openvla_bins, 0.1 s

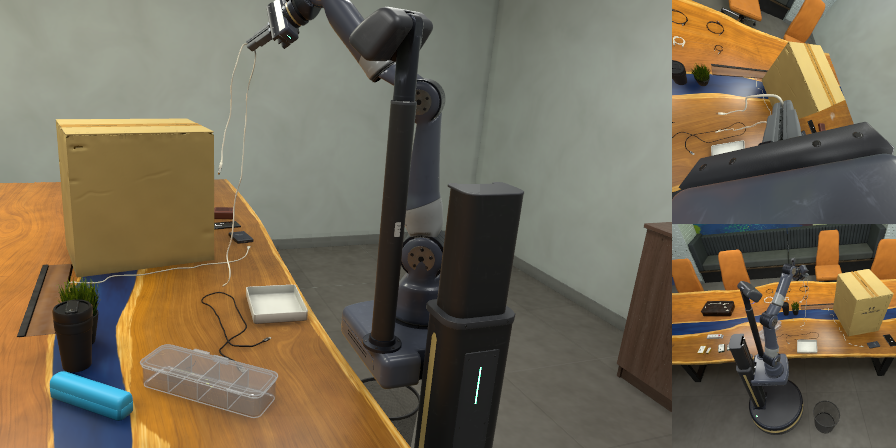R -206 -445 1431, -81 40 43, -19 -87 46, 3. Camera 1491, 6 -95 -29

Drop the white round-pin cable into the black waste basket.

143 125 144 118 144 131 0
